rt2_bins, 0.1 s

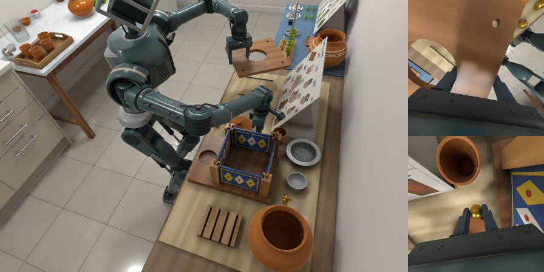R 545 -173 69, 0 0 -100, -24 -97 0, 27. L 444 161 203, 0 0 -100, -95 -32 0, 74. Base. Camera 468 -919 955, -14 62 -78, 99 11 -9

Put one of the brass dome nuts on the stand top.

0 117 139 140 128 128 128 252 128 128 129 128 128 129 107 128 128 128
